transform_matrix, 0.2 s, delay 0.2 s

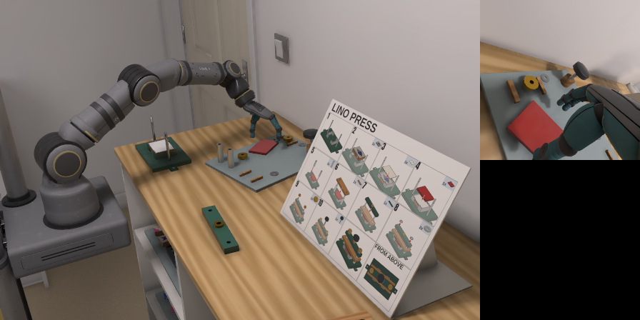R 648 86 996, -1 0 -100, 61 -79 0, 70, tips 13 -2 104, 20 80 105, 6 81 105. Base. Camera -3 -1289 1652, 34 83 -43, 91 -41 -7
matrix: 0.791 0.611 -0.006 0.648 0.611 -0.791 0.001 0.086 -0.004 -0.005 -1.000 0.996; gripper: 0.070; thumb: 0.013 -0.002 0.104; index: 0.020 0.080 0.105; middle: 0.006 0.081 0.105
base: 0.000 0.000 0.000

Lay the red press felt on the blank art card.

matrix: 0.797 0.604 0.001 0.652 0.604 -0.797 0.004 0.084 0.003 -0.002 -1.000 0.989; thumb: 0.012 -0.002 0.104
